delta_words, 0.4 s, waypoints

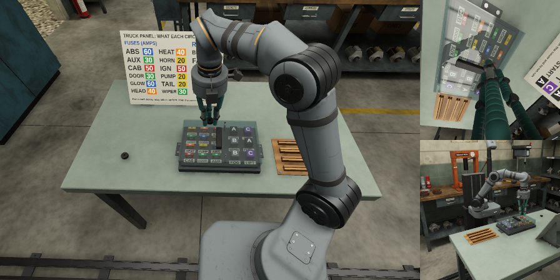R -1 512 463, 0 100 2, -91 0 42, 24. Base. Head 2 54. Camera 646, 0 81 59, 100 0 0

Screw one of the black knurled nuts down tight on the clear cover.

R right 45 down 8 near 89 tipnear 1 ccw 22 close 9 E499500
